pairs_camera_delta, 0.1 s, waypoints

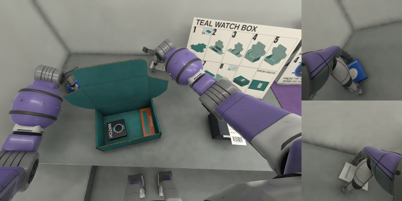R 27 -213 728, -24 43 87, 27 -83 48, 53, tips 15 0 124, 15 93 125, 6 44 74, -10 40 66. L -401 -78 650, 5 43 90, 68 65 -34, 90, tips 15 6 124, 23 -100 125, 6 -99 125, -10 -40 66. Base. Head -6 60. Camera 1389, 0 -50 -87

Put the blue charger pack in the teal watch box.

R: position x=+0 y=+1 z=+1 rotation rx=+0.0 ry=+0.1 rz=+0.0 grip=-9 thumb thumb_x=+0 thumb_y=+6 thumb_z=-4 index index_x=+0 index_y=-7 index_z=-6 middle middle_x=+0 middle_y=+0 middle_z=-2 ring ring_x=+0 ring_y=+0 ring_z=+0 | L: position x=+0 y=+1 z=+2 rotation rx=-0.1 ry=+0.2 rz=+0.5 grip=-10 thumb thumb_x=+0 thumb_y=-5 thumb_z=+0 index index_x=+0 index_y=+5 index_z=+0 middle middle_x=+0 middle_y=+6 middle_z=+1 ring ring_x=+0 ring_y=+0 ring_z=+0 | base forward=-1 left=+0 turn_left=+0.0 | head pan=-0.1 tilt=-0.2
